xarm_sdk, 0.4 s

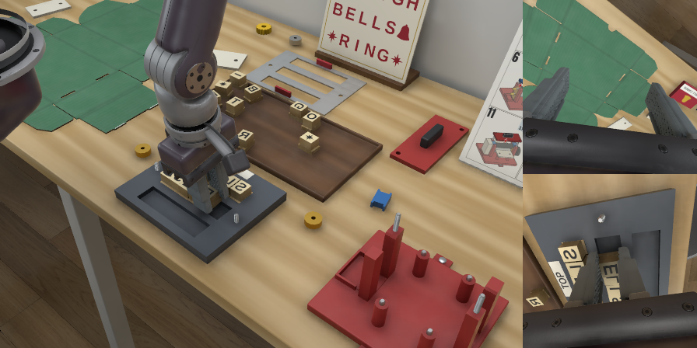R 260 -312 839, 12 -4 -99, -91 40 -12, 23. L 459 198 1052, 0 0 -100, 0 100 0, 94. Base. Camera -277 -563 1396, 71 23 -66, 30 -95 -1
right.set_servo_cartesian([260.2, -312.3, 839.4, -172.9, 0.5, -113.8])
right.set_gripper_position(207)
left.set_servo_cartesian([458.9, 198.3, 1052.0, 179.9, -0.1, 180.0])
left.set_gripper_position(850)
base.move(0.0, 0.0, 0.0)

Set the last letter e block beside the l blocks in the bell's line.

right.set_servo_cartesian([261.5, -312.3, 835.7, -178.2, 0.6, -113.9])
right.set_gripper_position(0)
left.set_servo_cartesian([458.8, 198.1, 1052.1, 179.9, -0.1, 180.0])
base.move(-0.1, 0.0, 0.0)
